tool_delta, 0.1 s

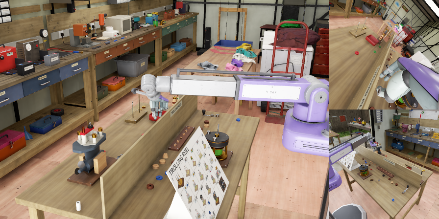R -39 667 1647, 1 100 0, 41 -1 91, 23, tips 15 29 122, 24 67 123, 6 66 123, -8 31 79, -18 32 70. Base. Camera 907, 0 36 93, 100 0 0

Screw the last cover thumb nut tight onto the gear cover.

R501499501t500500500i500500500m500500500r500500500l500500500 B545536499
